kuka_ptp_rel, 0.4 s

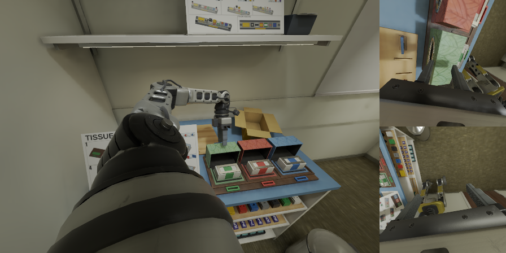R joints 159 43 -122 98 -41 105 -133, 338 -221 518, 0 0 -100, 0 -100 0, 110. L joints 52 79 -65 69 -69 86 -24, 372 497 128, -7 -41 -91, -15 -90 42, 44. Torso joints 454. Base. Head 72 35. Camera 68 83 564, 26 77 -58, 95 -31 0

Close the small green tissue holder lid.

R: PTP_REL {A1 0.01, A2 0.07, A3 -0.01, A4 0.03, A5 -0.02, A6 0.01, A7 -0.02}
L: PTP_REL {A1 -0.74, A2 2.49, A3 -1.01, A4 10.64, A5 -6.27, A6 -5.94, A7 8.48}
